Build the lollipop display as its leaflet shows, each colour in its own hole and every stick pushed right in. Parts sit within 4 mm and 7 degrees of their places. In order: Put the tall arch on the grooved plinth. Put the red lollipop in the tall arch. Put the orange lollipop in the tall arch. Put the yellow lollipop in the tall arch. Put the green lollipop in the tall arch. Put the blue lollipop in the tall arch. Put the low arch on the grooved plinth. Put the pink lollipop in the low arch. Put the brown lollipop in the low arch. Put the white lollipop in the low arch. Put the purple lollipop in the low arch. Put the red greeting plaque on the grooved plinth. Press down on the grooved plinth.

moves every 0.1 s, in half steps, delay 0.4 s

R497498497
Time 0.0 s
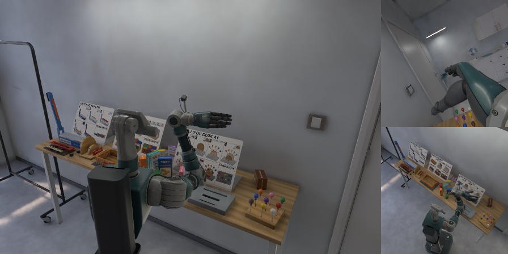C522 R539603536592524531539461416096t515488623i521606624m504606625r487607622l472604602e507680531

hold
Ri501500500r500489501l500498501
R497500499i502500500m501500500r500458494l502476507
Ri502500500m502500500r502437467l506446496
Rm502500500r503449447l507439468
Rr502477457l505461455
Rl501489465
Rr500500496l500501484
Rr500500498
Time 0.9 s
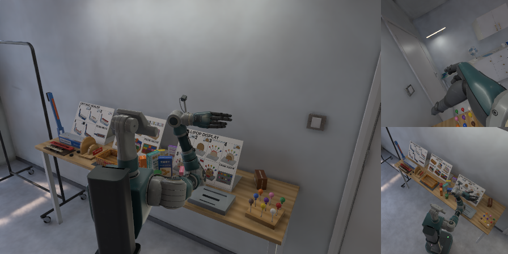C522 R539604537592524531539461416096t515488623i523605624m506606625r489543591l477550598e507680531

R497496497r500501496l501501497
R497488497r500500498e502490499
R497476499r500500498e501480497
R497468499r500500498e501470497
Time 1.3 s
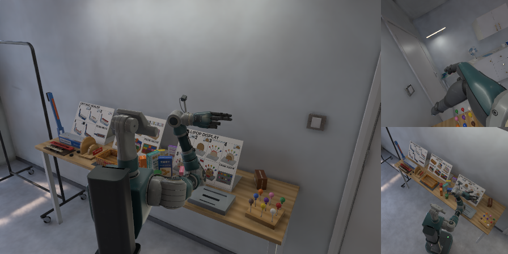C522 R539604537592524531539461416096t515488623i523606624m506606625r490539570l478539561e507680531

R497460497e500462500
R497450497e499454503
R497444497e499448503
R495448498e501452502
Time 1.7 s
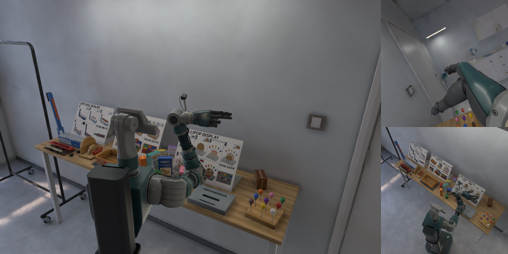C522 R539599537592524531539461416096t515488623i523606624m506606625r490540567l479540560e508676531

R497454499e500458500
R497458499e501462497
R497458499e501460497
R497456497e502460499
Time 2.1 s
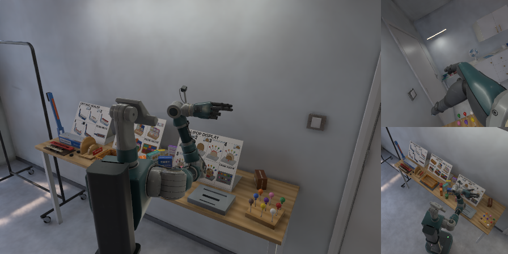C522 R539589536592524531538461416096t515488623i523606624m506606625r490540566l479540560e507665532

R497458497e502462499
R497458497e500462500
R497460497e502462499
R495462498e501464497
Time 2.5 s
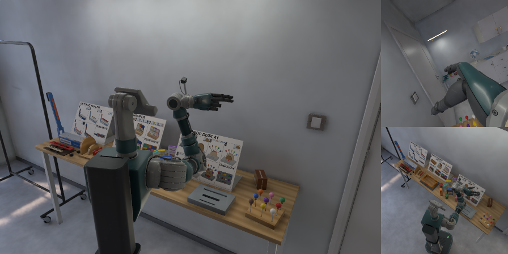C522 R540580537592524531539461416096t515488623i523606624m506606625r490540566l479540560e507656532

R496460500e501464497
R497456499e500460500
R497458497e502462499
R497460497e502462499
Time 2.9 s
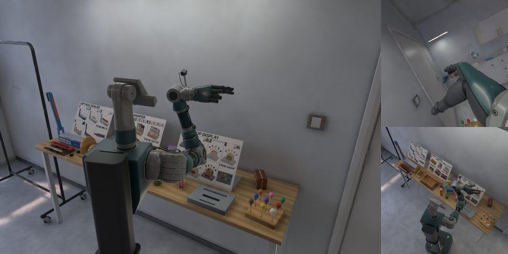C522 R539570536592524531539461416096t515488623i523606624m506606625r490540566l479540560e507647532

R497462497e501464497
R497458497e499462498
R497456497e500458500
R497458497e502462499
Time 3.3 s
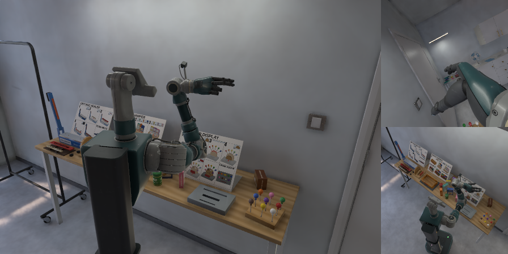C522 R539562537592524531539461416096t515488623i523606624m506606625r490540566l479540560e507638532

R497468499e502470495
R496478500e504480492
R495490498
hold
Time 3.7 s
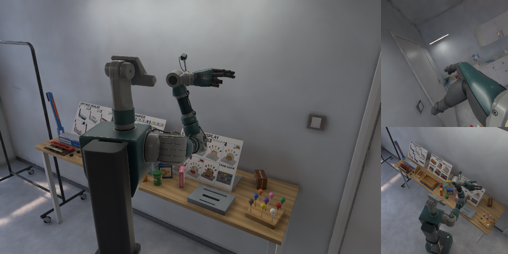C522 R539553536592524531539461416096t515488623i523606624m506606625r490540566l479540560e507629532

hold
hold
hold
B500501500
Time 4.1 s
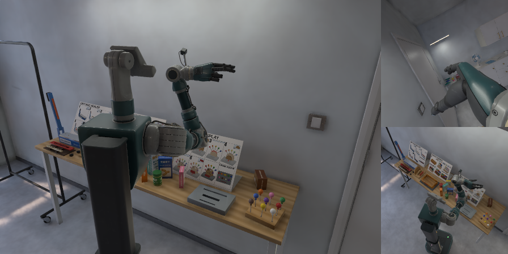C522 R539550537592524531539461416096t515488623i523606624m506606625r490540566l479540560e508627531

B502504500
B504510500
B506517500
B509523500
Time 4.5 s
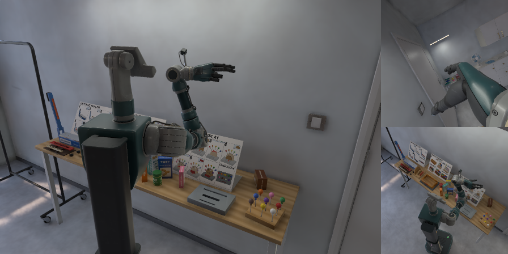C522 R539550537592524531539461416096t515488623i523606624m506606625r490540566l479540560e507627531

B511529499
B513534499
B515539499
B517543500
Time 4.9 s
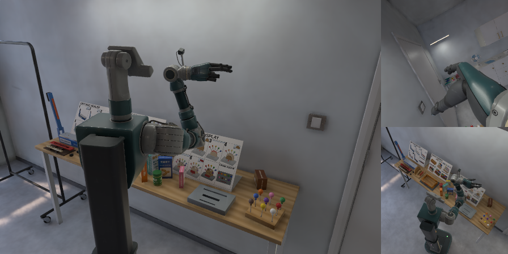C522 R532550541592524531539461416096t515488623i523606624m506606625r490540566l479540560e501627535

B519548500
B520552499
B521556499
R497498497 B523560499
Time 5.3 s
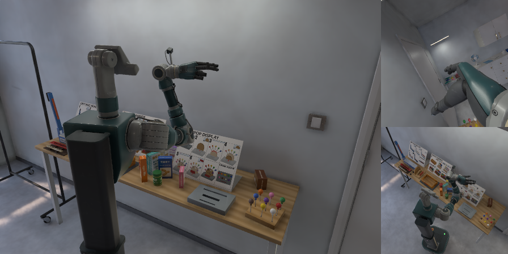C522 R519550549592524531538461416096t515488623i523606624m506606625r490540566l479540560e487627544

B524563499
B525564499
B525566499
B526567499
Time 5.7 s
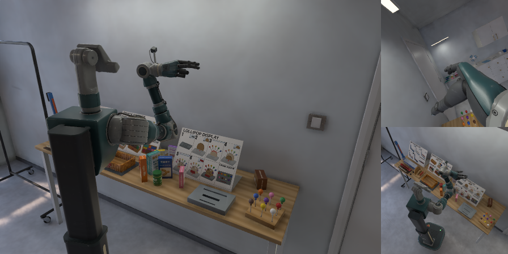C522 R497550563592524531538461416096t515488623i523606624m506606625r490540566l479540560e465627558

B526568499
B526568499
B526568499
B526567499
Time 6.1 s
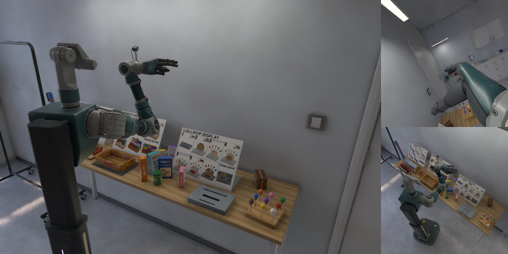C522 R472550579592524531538461416096t515488623i523606624m506606625r490540566l479540560e439627574

B526566499
B525564499
B523561499
B522557499
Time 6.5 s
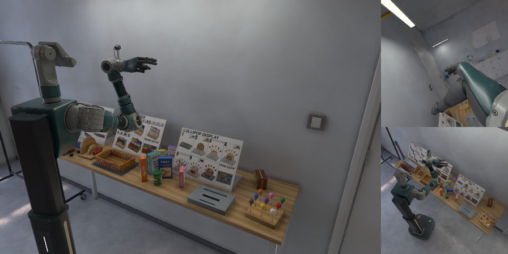C522 R445550596592524530538461416096t515488623i523606624m506606625r490540566l479540560e413627591

B521554499
B519551499
B518547499
B516541499
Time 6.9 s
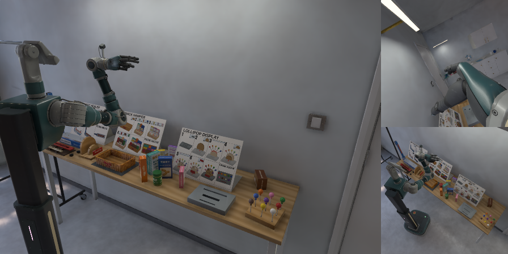C522 R421550611592524530537461416096t515488623i523606624m506606625r490540566l479540560e389627606

B514536500
B512531500
B510526500
B507520499
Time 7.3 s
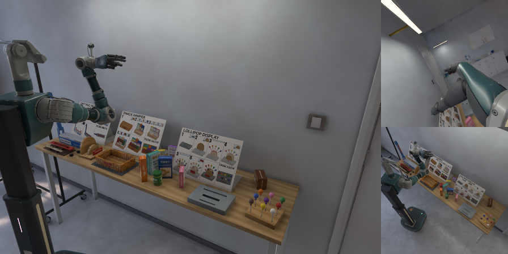C522 R401550624593523530537461416096t515488623i523606624m506606625r490540566l479540560e371627618

B505514499
B503508500
hold
hold
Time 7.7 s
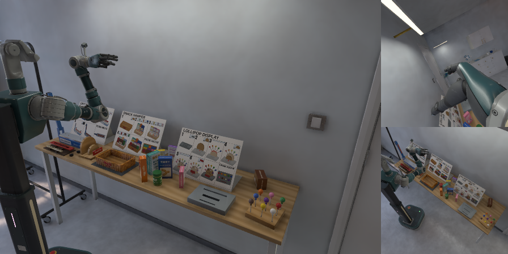C522 R392550630593524530537461416096t515488623i523606624m506606625r490540566l479540560e360627624

hold
hold
hold
hold
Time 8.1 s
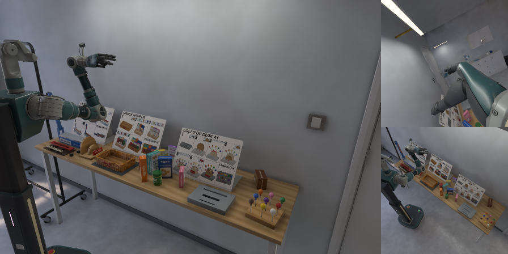C522 R391550630593524530537461416096t515488623i523606624m506606625r490540566l479540560e359627625

hold
hold
hold
hold
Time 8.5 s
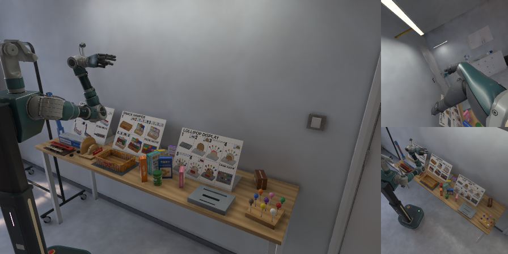C522 R390550630593524530537461416096t515488623i523606624m506606625r490540566l479540560e358627625

R500496496500502496500
R506492493498504490500e510510492
R511488489497506486500e513516489
R512482487497508480500e518520485
R514478486496510474500e524524478
R516474485494512468500e528530472
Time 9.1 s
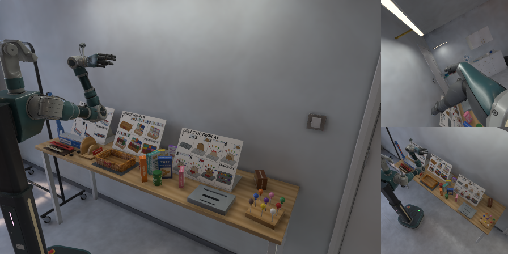C522 R391549630594521528535459415096t515488623i523606624m506606625r490540566l479540560e360628625

R513470484492512462500e532532467
R510468486489512459500e537536463
R503466490487510454500e539536456
R495464498483508449500e541538450
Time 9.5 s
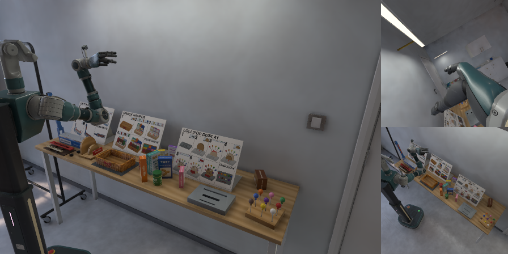C522 R396543627598501520517450415096t515488623i523606624m506606625r490540566l479540560e364632621

R487464505477506445500e545536443
R478468515472504442500e547536437
R469476525467502442500e547532433
R461486538463498441500e547528427
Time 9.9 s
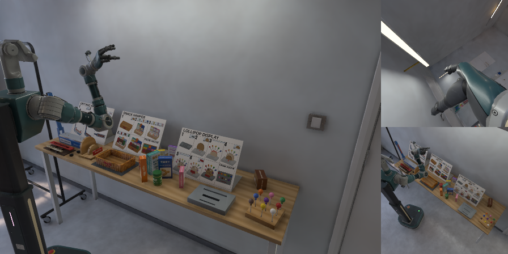C522 R397535625595473515495440420096t515488623i523606624m506606625r490540566l479540560e372640612

R453498550456494440500e548524422
R447514558450492442500e548518418
R445534565445492444500e548512418
R448552571440490448500e547504416
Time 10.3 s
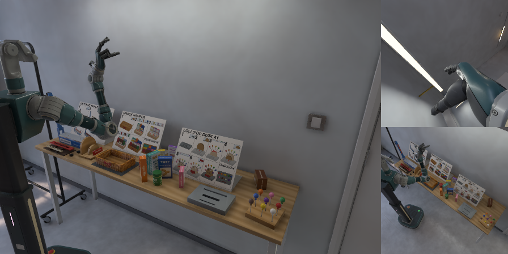C522 R390529632576440525466431437096t515488623i523606624m506606625r490540566l479540560e381647598

R450578577433486453500e543500415
R450604578427484459500e537496416
R452626571425482466500e534492419
R455640557425482471500e534486421
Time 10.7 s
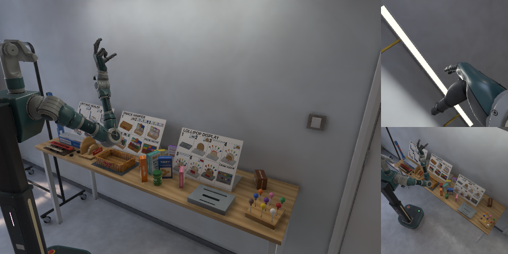C522 R378536647546431556440430463096t515488623i523606624m506606625r490540566l479540560e391650581

R460648541424484473500e534480425
R463650522426484474500e532474430
R470648505428486478500e528470438
R477642489432488479500e526470443
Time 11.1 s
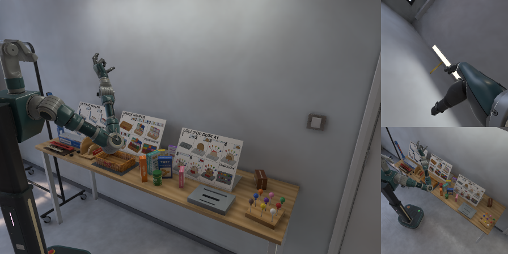C522 R368564664522463591424436492096t515488623i523606624m506606625r490540566l479540560e397650565

R483634477437488481500e522470451
R486622469441490484500e519472459
R492606462445492484500e515474467
R495592459452494486500e511476472
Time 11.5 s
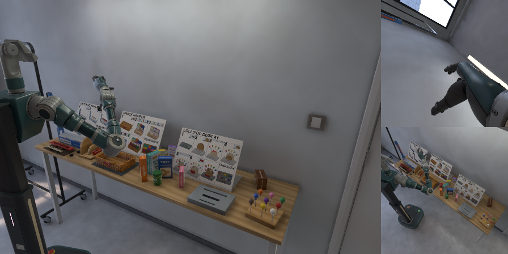C522 R362598667510512599413452514096t515488623i523606624m506606625r490540566l479540560e402645552

R496578461459494488500e512478474
R497562465466496489500e510480481
R499546468473498491500e507484485
R499532475481498494500e504490488
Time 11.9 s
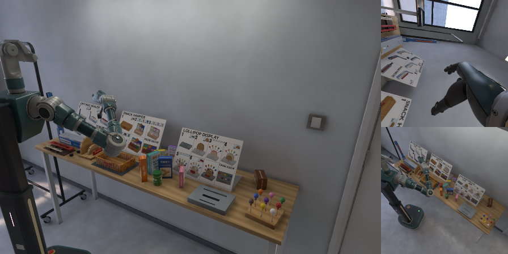C522 R361624658508549587408471525096t515488623i523606624m506606625r490540566l479540560e405640544

R498520484489498498500
R498508494493500498500
R497500499497500499500
hold
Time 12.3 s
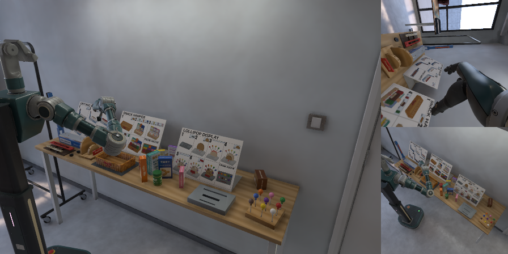C522 R361636651509566574405482527096t515488623i523606624m506606625r490540566l479540560e407637541

hold
hold
hold
R495498498
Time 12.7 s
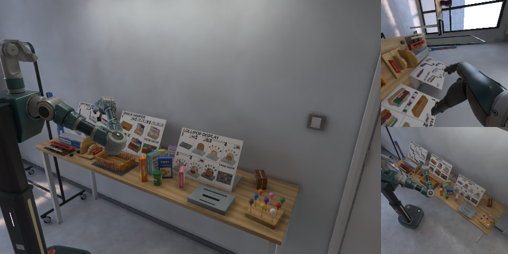C522 R361637650509567573405483528096t515488623i523606624m506606625r490540566l479540560e407636541

hold
R495498498
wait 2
R479508512t500501500i500497501m500499500
R459522526t500506501i500490501m500493500
R441534541t500512501i500486501m500488500
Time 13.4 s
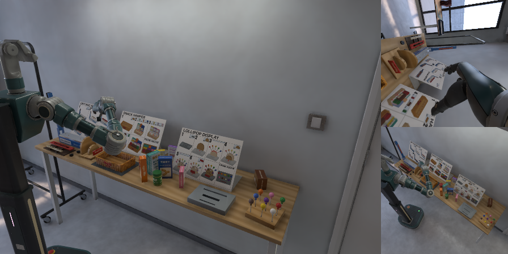C522 R361636650509567573405483528096t515488623i523606624m506606625r490540566l479540560e407636541

R428542553t500514501i501488500m500488500
R421546557t500512500i501489500m500488500e448568577
R417546557t500510500i500489500m500488500e438568573
R416546555t500512500i500489500m500488500e435560567
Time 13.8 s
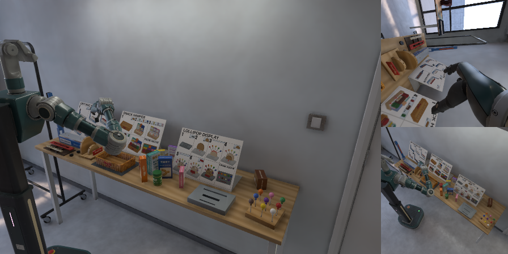C522 R352642657510568573405483528083t515497624i523593626m506597625r490540566l479540560e405640548

R418548554t500513500i500489500m500488500e434552563
R419548556t500510500i500495500m500495500e432544558
R422546555t500503500i500496500m500495500e432536551
R434546546t500502500m500496500e442530539
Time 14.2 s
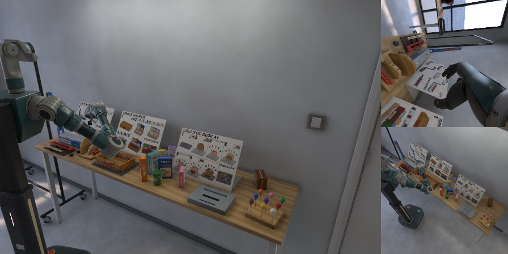C522 R335652670509568573405483528055t515511624i524580626m506582625r490540566l479540560e392654565

R449546534t500504499i500496499m500496499l500500499e453524524
R469540520t500501500i500499500m500498500l500499500
R482534509t500501500i500501500
R493522503
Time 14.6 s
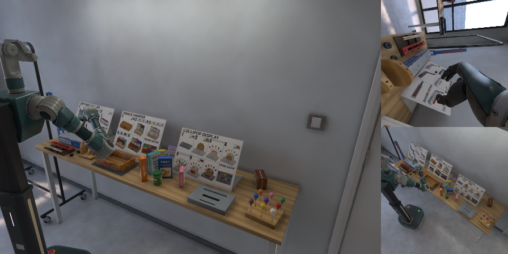C522 R321662681509568573405483528043t515517624i524575626m506576625r490540566l479540560e378663577

Ri500501500
hold
hold
R493514494
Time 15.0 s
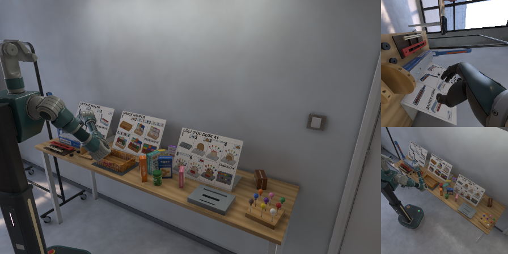C522 R317669684510568573406483528040t515519624i524574625m506574625r490540566l479539560e373665578

R488532490
R483550483
R481558484499500498500
R486556490
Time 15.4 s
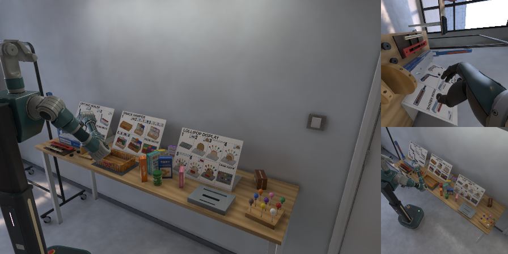C522 R316670684509568573406483528040t515519624i524574625m506574625r490540566l479539560e373666577

R493548498
R499538503
R501528504
R501516502
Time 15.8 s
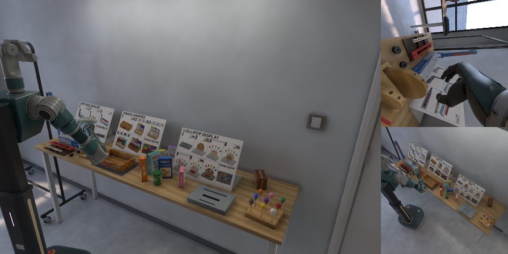C522 R313682681510568573405484528040t515519624i524574625m506574625r490540566l479539560e371669572

hold
hold
hold
R499518503t500505500i500494500m500494500e497502499
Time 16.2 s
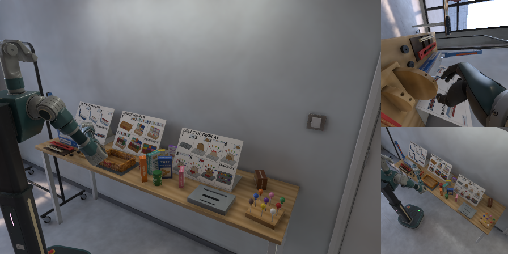C522 R314688682510568573405484528040t515519624i524574625m506574625r490540566l479539560e371669571

R503538507t500511500i500489500m500489500e497502499
R503544507500498500500t500511500i500488500m500488500e499500503
R503534507t500511500i500492500m500495500
R501518504t500503500i500494500m500494500
Rt500503500
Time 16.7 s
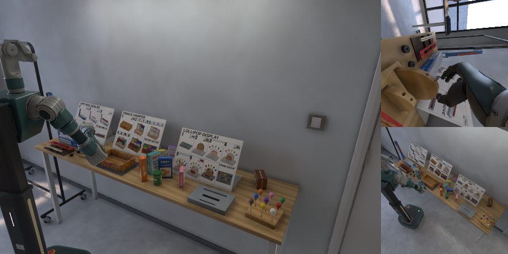C522 R314691682510568573405484528034t515522624i524571625m506571625r490540566l479539560e370669571

R497500499t500503499i499497499m500497499
Rt501513496i499494498m500496497r500501498l500501498
R497500499t502520493i498491497m500493496r500500497l501500497
Rt502517494i499492497r500500497l501501497
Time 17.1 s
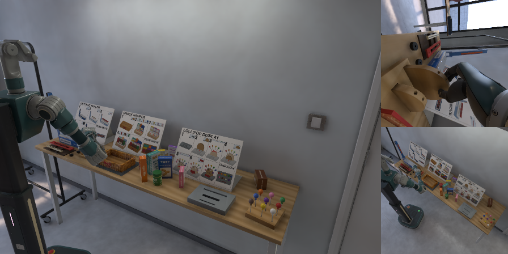C522 R315697684509568573405483527014t515532625i524561626m506561626r490540566l479539560e370669572

Rt502518494i498490497m500491497r500500497l501501497
Rt502517494r500500497
R497496497r500500497l500500498
R499476496t502516495r500500497l500500498
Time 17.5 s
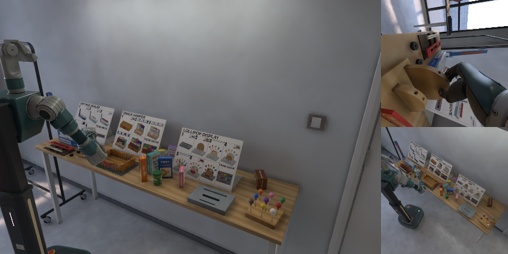C522 R315697684509568573405484527011t515534624i524560626m506561625r490540563l479539557e370669572

R502448495501504502500t502515495i499492497m499493497l500500498
R513422489503514503500t501514495m499494497r500501497l500501498
R525408480503526503500t501513496i499493498l500501498
R533400475503532503500t501512496i499494498m499495498
R535400474504534505500t501513496r500501499l500501499e461520481
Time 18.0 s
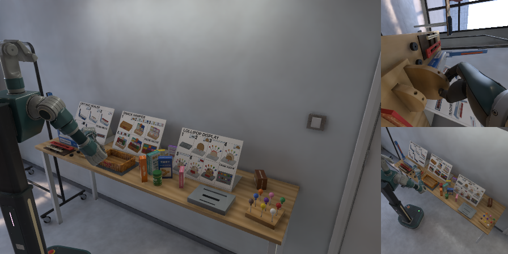C522 R315692684510568573406483528011t515533624i524560626m507560625r490540559l479540554e370669572

R538404475504536505500l500501499
R540410474504538505500r500501499
R543420471503536503500
R547432467503534503500
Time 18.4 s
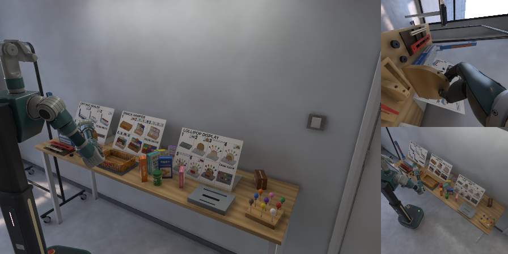C522 R323672679523567571414479547012t515533624i524560625m506560625r490541557l478541552e365673567

R562450460504534505500
R576466452504534505500e492510467
R585482447503534503500e495508453
R588494445503534503500e498508443
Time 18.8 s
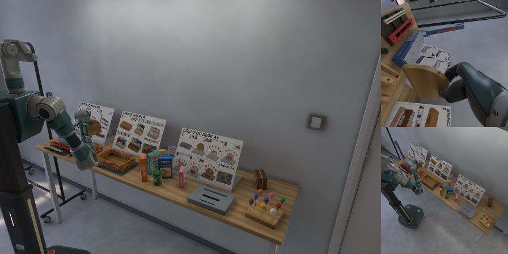C522 R332656673537566565428476565012t515533624i524560625m506560625r490542556l478542551e358675566

R588498445505534502500
R588498445503534503500
R587496446503526501500
R582494450503516501500
